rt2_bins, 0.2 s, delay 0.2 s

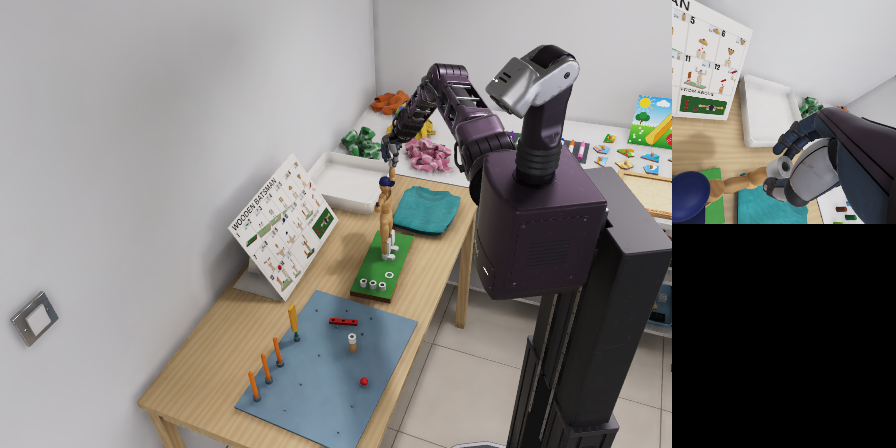R 182 -730 335, 1 5 -100, 36 -93 -5, 25, tips 12 20 104, 20 57 105, 5 57 105, -8 36 47, -18 35 43. Base. Camera 392 758 1335, -1 -77 -63, -99 8 -8

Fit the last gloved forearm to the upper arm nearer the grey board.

0 128 128 136 128 128 128 162 128 128 128 128 128 128 128 128 128 128 129 128 128 127 129 128 128 128
